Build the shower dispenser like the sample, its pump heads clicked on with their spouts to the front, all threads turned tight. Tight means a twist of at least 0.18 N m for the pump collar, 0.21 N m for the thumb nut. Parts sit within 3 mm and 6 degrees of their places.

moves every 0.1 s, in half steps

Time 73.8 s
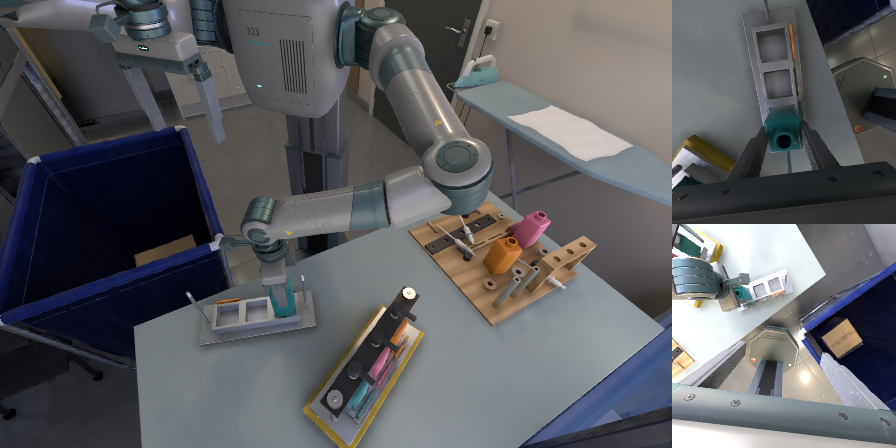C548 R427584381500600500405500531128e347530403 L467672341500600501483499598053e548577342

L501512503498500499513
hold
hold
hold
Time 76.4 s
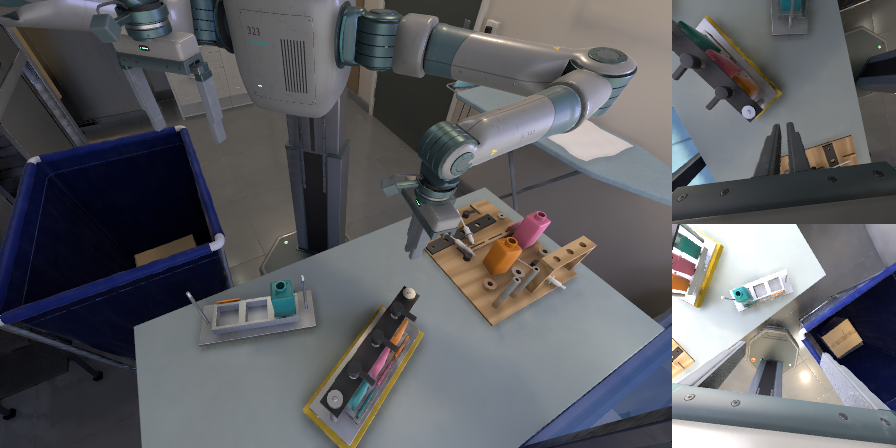C548 R428584381500600500405500531128e347530403 L546637348500600501472499596011e618559391

L637520551
L636522555498492499500
L634524561499494497500e546518643
L632522566501494498500e539516643
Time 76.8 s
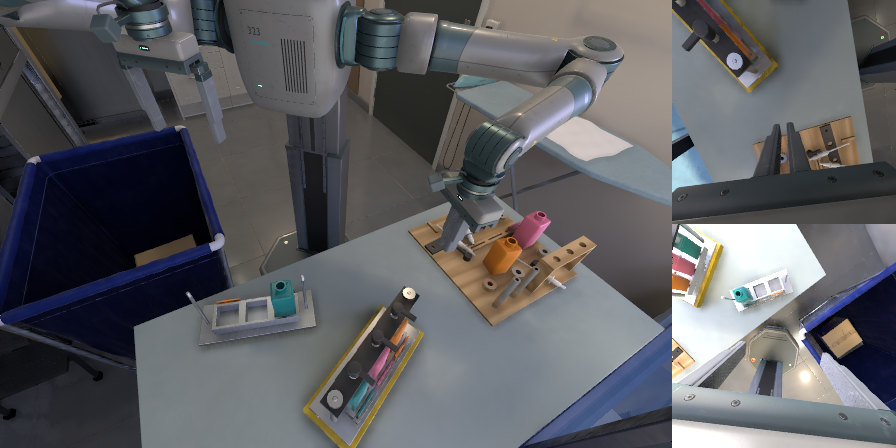C548 R428584381500600500405500531128e347530403 L568641356499600500468500595011e629562415

L629522570501494498500e530518645
L627522573501494498500e522516644
L627524575501494498500
L626524577500494500500
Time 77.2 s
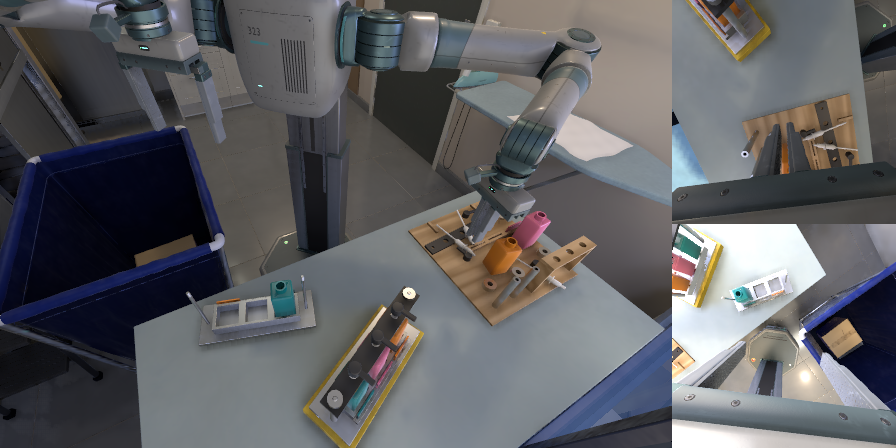C548 R428584381500600500405500531128e347530403 L588645367500600500465500594011e633564438

L626524579500492500500
L624522583e493500624
L621522588499494497500e487502622
L617522593499494497500e482504618
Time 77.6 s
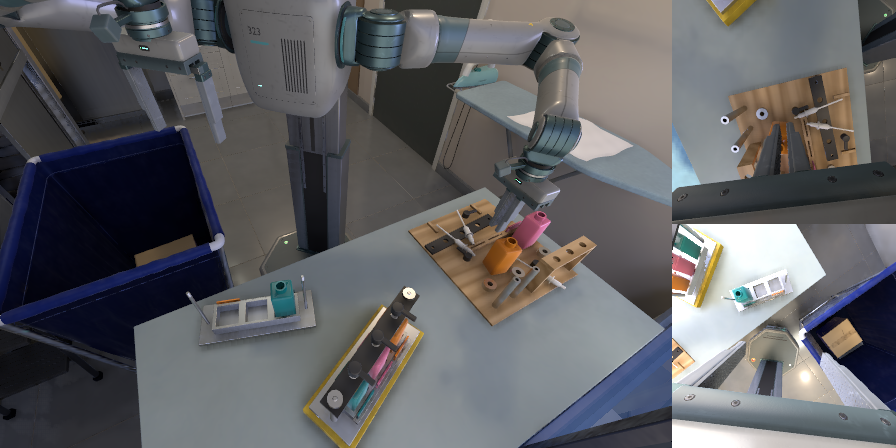C548 R428584381500600500405500531128e347530403 L606648377499600500462499593011e632565459

L611522598499494497500e478498611
L610522601501494498500e475500601
L607520603501494498500e473498594
L607522605500494500500e471502587
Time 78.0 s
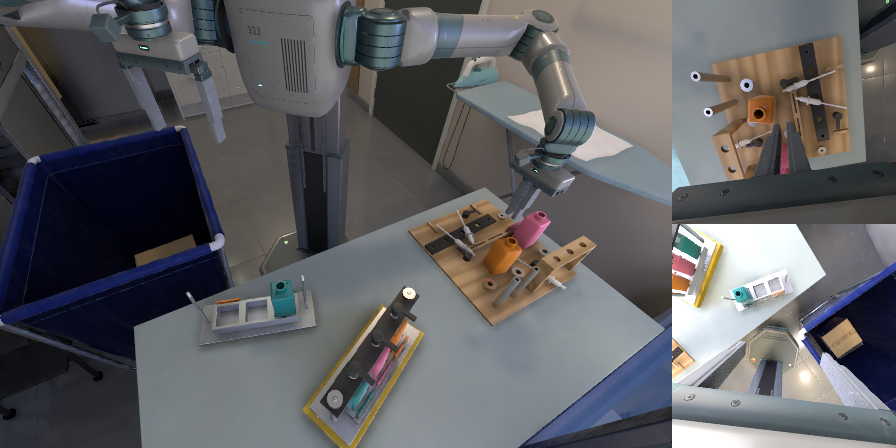C548 R428584381500600500405500531128e347530403 L626653394500600500459500591011e629565477

L605522604500494500500e471500581
L604528601501494498500e472502571
L589552588501494498500e480514548
L570582569e487530525
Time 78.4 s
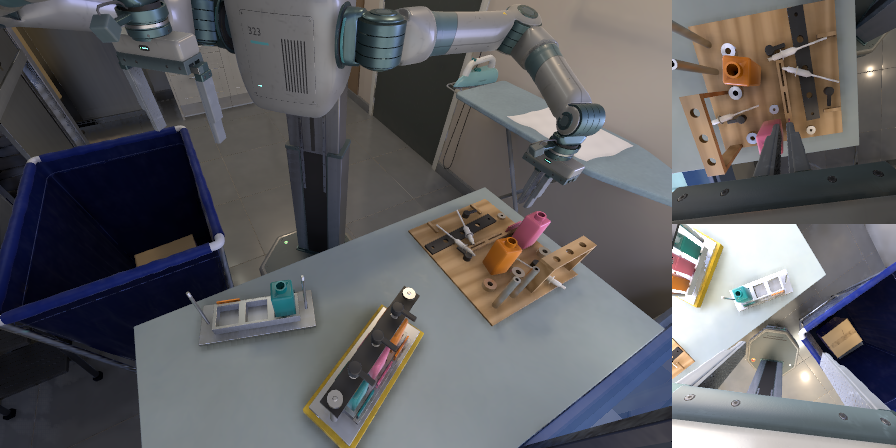C548 R428584381500600500405500531128e347530403 L641656408499600500456500590011e624565489

L543612543e495550503
L522626524e497562489
L507616511
L501594504
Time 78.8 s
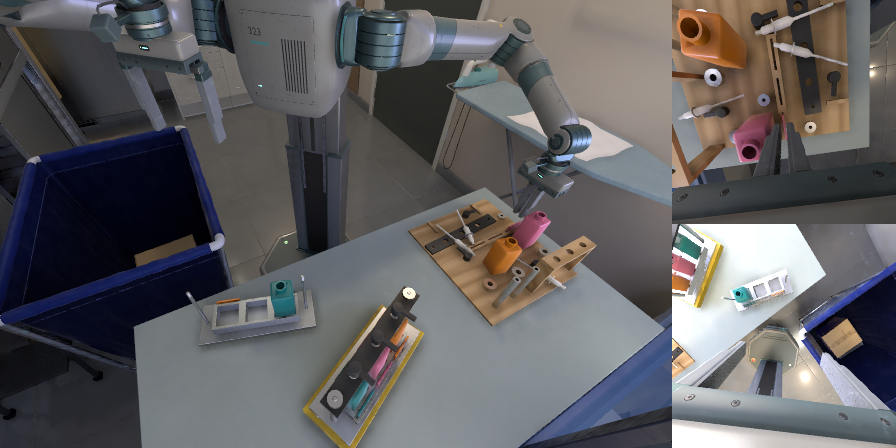C548 R428584381500600500405500531128e347530403 L648676415499600500455499589011e624574488

L499558504
hold
hold
hold
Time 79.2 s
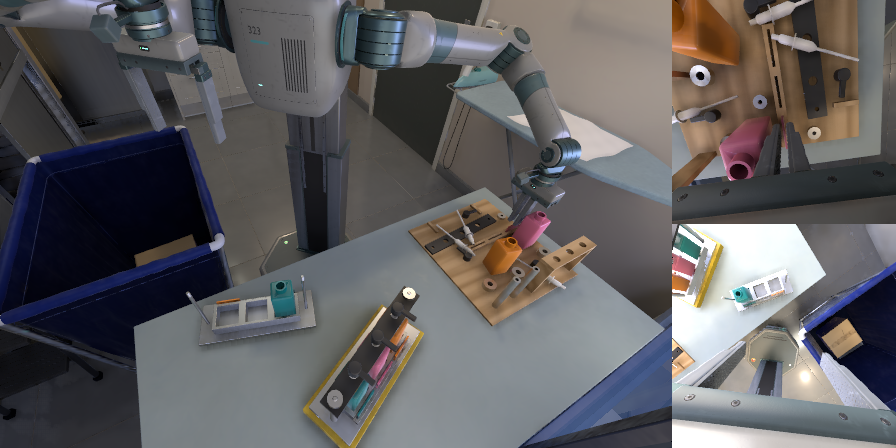C548 R428584381500600500405500531128e346530403 L648684415500600501455499589011e624577486

hold
hold
L497472501
L497442501
L499402502e496456524
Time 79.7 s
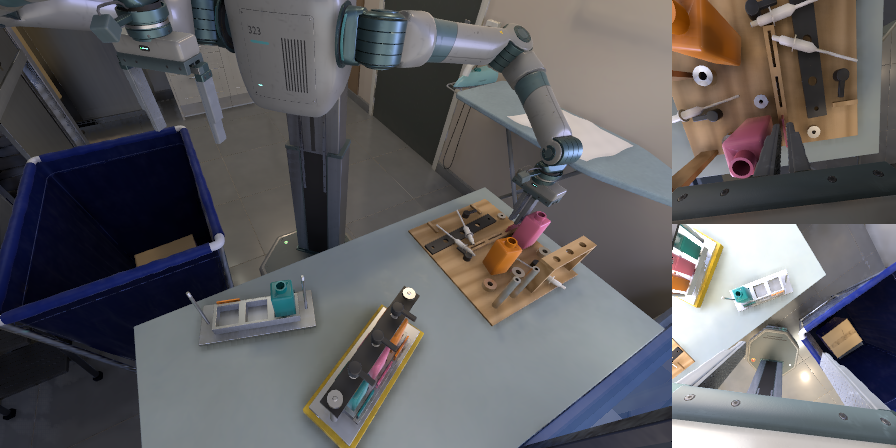C548 R428584381500600500405500531128e347530403 L648681415500600501455500589011e624575487

L503384505
L516408509
L527456515
L527528515
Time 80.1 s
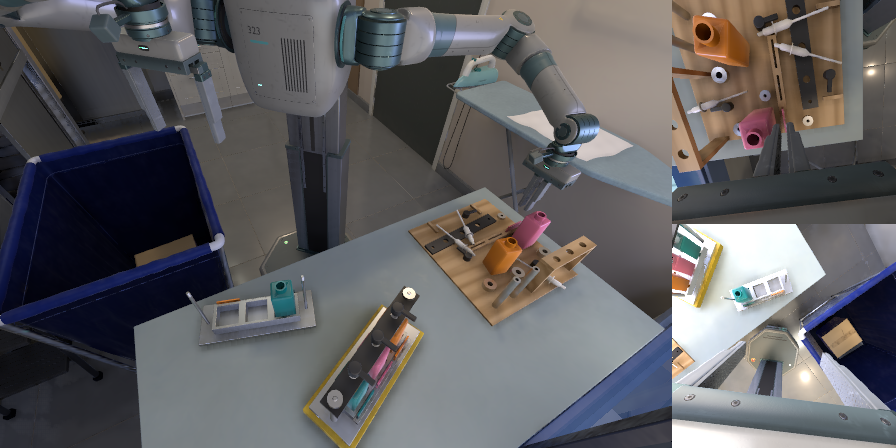C548 R427584381500600500405500531128e347530403 L650667415500600500455500589011e623569490

L518582510e501548484
L509602505e503554478
L501590503e502550480
L499558504
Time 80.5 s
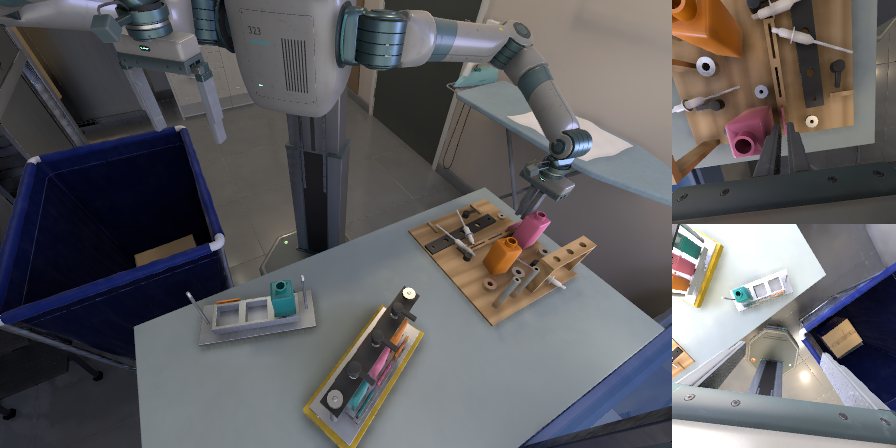C548 R428584381500600500405500531128e347530403 L653678416499600501455499589011e624575487

hold
hold
L499500502498500499500
hold
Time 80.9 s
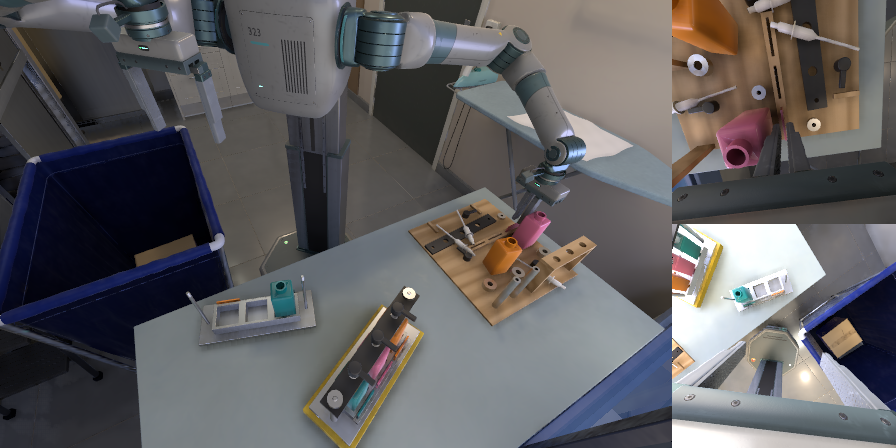C548 R427584381500600500405500531128e347531403 L653683417500600500455500589011e624577487

hold
L496510501
L493522502500498500500
L493530502
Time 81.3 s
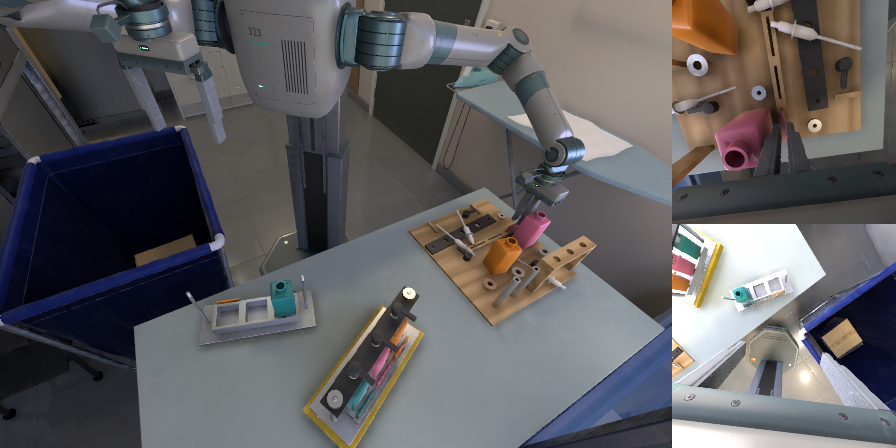C548 R428584381500600500405500531128e347531403 L652685417500600500455500589011e624578487

L496528501
L497520501
hold
hold
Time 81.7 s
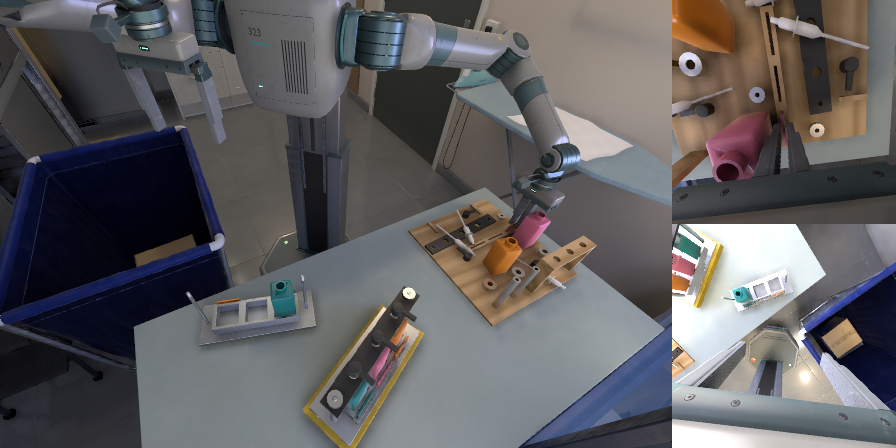C548 R428584381500600500405500531128e347531403 L652689416500600500454500589011e624580485

L499498504500500500490
hold
hold
L499498502
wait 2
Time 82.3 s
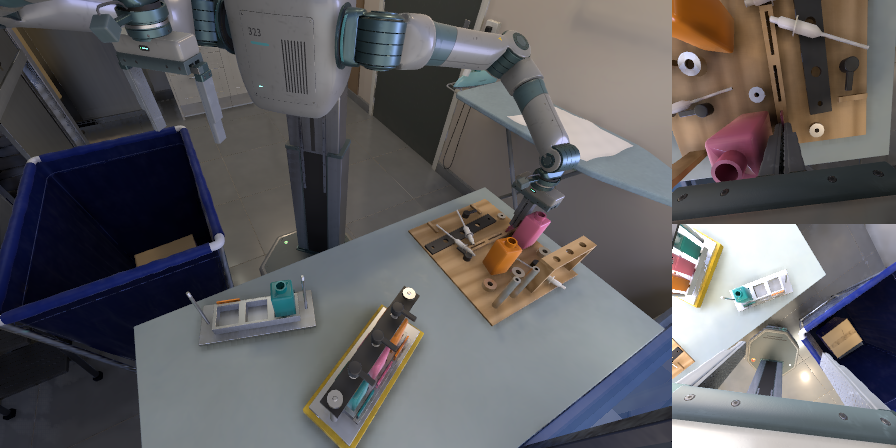C548 R428584381500600500405500531128e347531403 L652689416500600500454500589003e624580485

L499472502e498492508
L499440502e496476518
L499402504
L497374503
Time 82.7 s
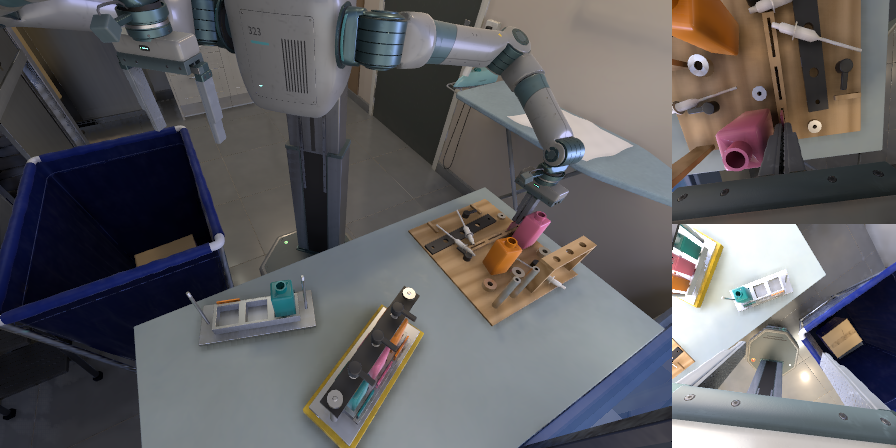C548 R428584381500600500405500531128e347530403 L652682416500600500454500589003e623577488

L496354501e498426527
L491348495e496428524
L478356478e502434507
L459372457500502500500e507442492
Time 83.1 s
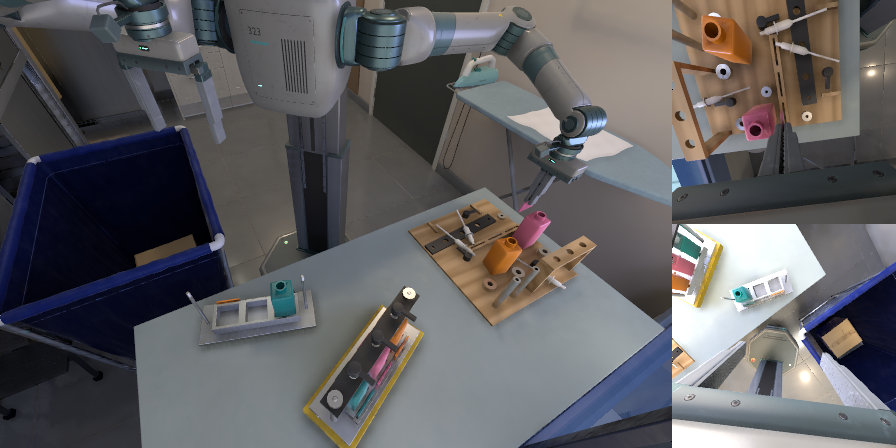C548 R427584381500600500405500531128e347531403 L651659415500600500454500589003e623565492

L432402431500504500500e517458468
L410428414e523476449
L397452403499506502500e529490430
L392464399499506502500e531496418
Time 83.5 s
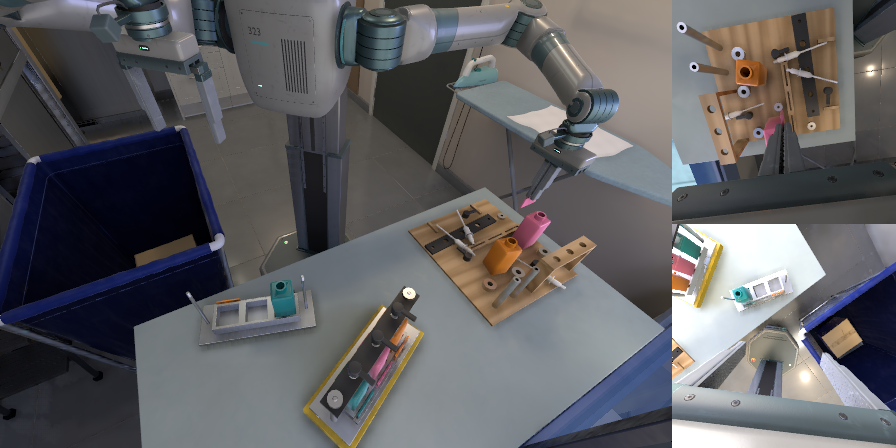C548 R427584381500600500405500531128e347530403 L639646403501600500456500590003e626560485

L391470397499506502500e533500406
L390472399500506500500e532502397
L388472398500506500500e530502390
L385472401500506500500e526502382
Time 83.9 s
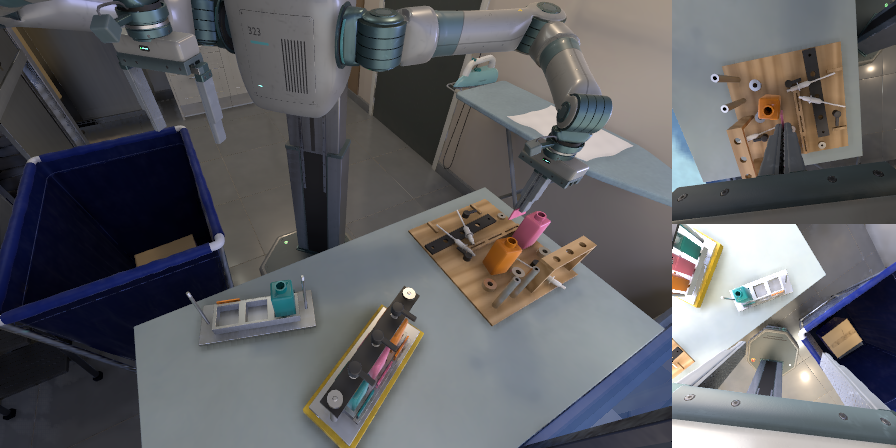C548 R428584381500600500405500531128e347530403 L622642387501600500459500591003e631560470

L381472406499506502500e519504378
L378470411499506502500e514504374
L373468418499506502500e508504372
L369468423e502504366
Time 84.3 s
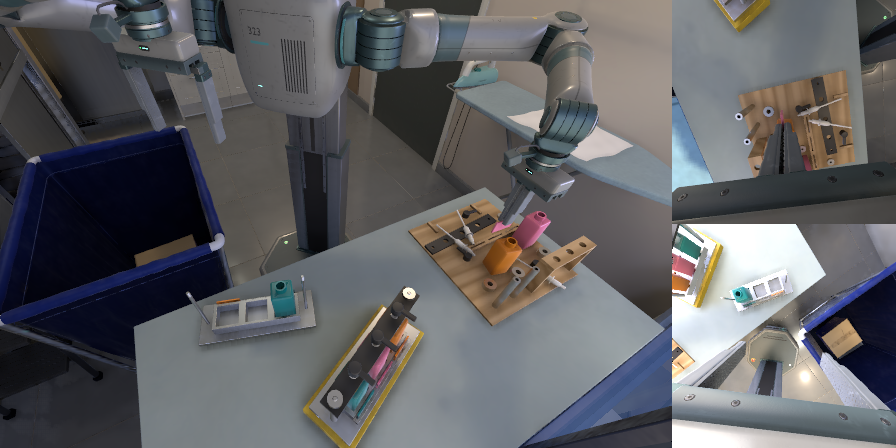C548 R428584381500600500405500531128e347530403 L603638372500600500462500593003e633560451

L366468429500506500500
L365468430500506500500
L364468432500506500500
L364468432499506502500
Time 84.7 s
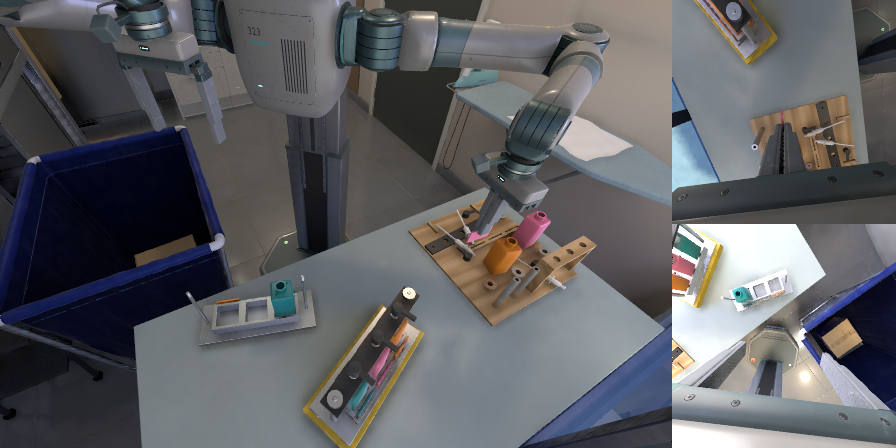C548 R428584381500600500405500531128e347530403 L585633361501600501464500593003e632560428

L364468434499506502500
L361468437499506502500
L358468445499506502500
L356470453498506499500
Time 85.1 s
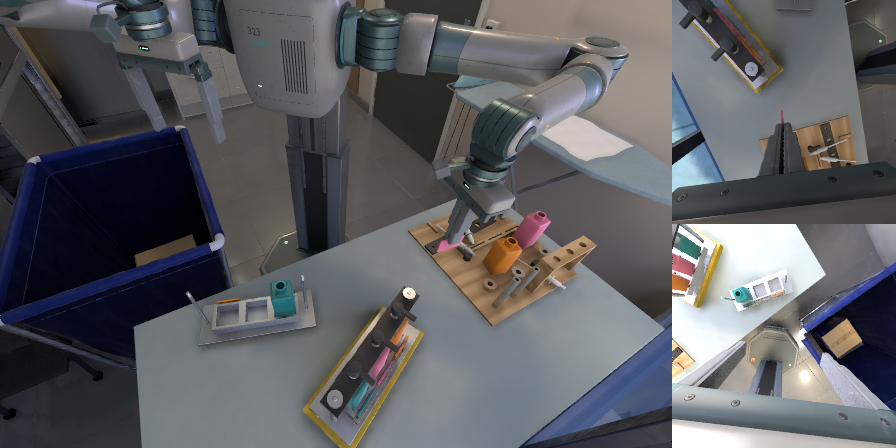C548 R428584381500600500405500531128e347530403 L561628349500600501468499595003e625560405

Re501504498 L353478460498506499500e425492357
L349484467500506500500
L347492473499506502500
L347498477499506502500
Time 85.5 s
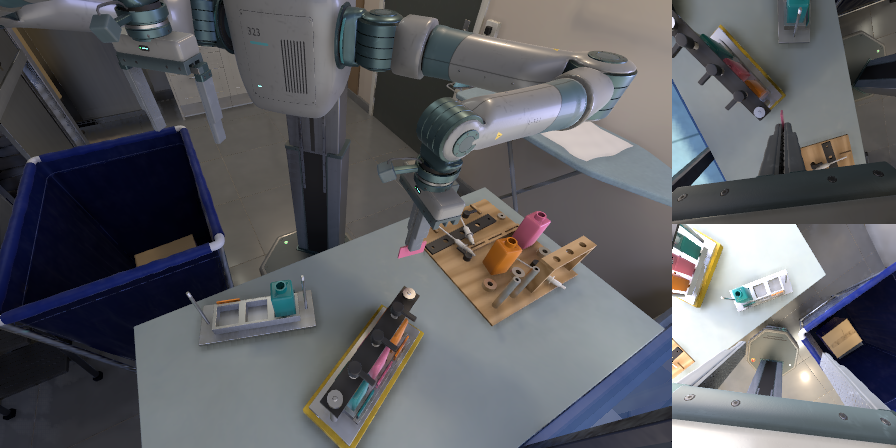C548 R427584381500600500405500531128e347530403 L540626343501600500471500596003e612559382

L348508484499506502500
L348518490499506502500e386502387
L348528496499506502500
L349536503499506502500
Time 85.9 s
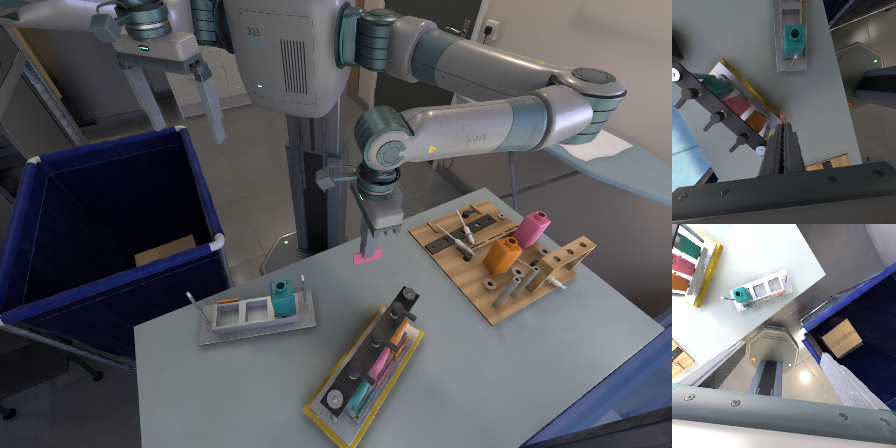C548 R428584381500600500405500531128e347530403 L514628340500600500474500597003e595559364

L350540508500506500500
L351542512500506500500
L350540514499506502500e358522426
L350542514499506502500
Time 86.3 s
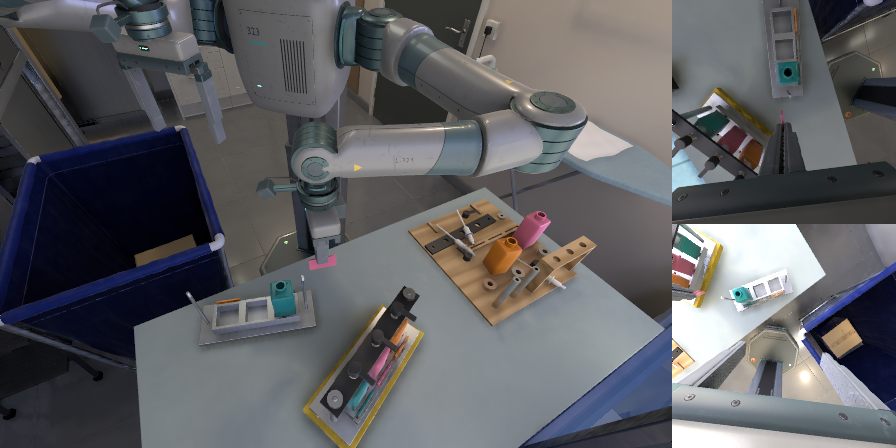C548 R427584381500600500405500531128e347530403 L490635341501600501477499597003e574563350

L351544516497506501500
L355548520497506501500
L360558523
L367570526499504502500
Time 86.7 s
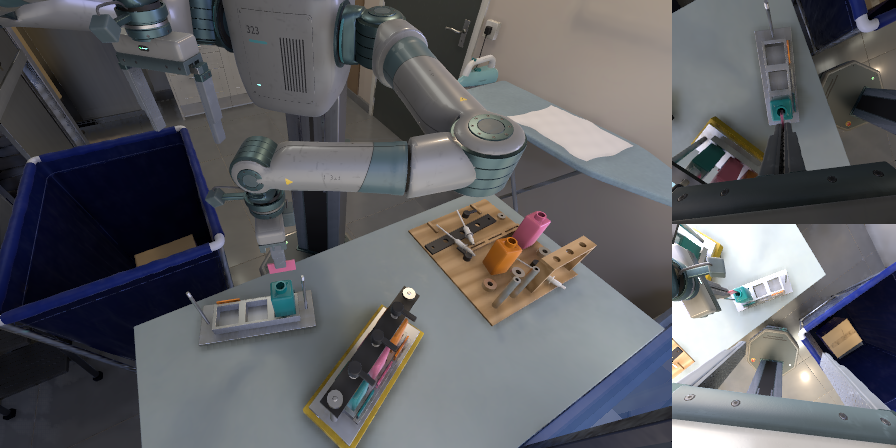C548 R427584381500600500405500531128e347530402 L467643344501600500480500598003e551568342

L384590525499504502500e379560485
L404608523499504502500e399564494
L431626517
L456632513
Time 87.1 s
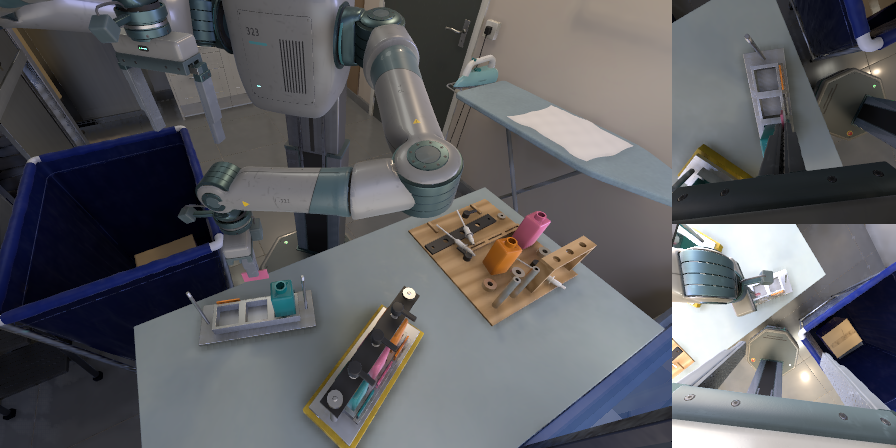C548 R427584381500600500405500531128e347530403 L450659347501600501482500598003e534577340

L479620508
L492598506
L499562502
hold
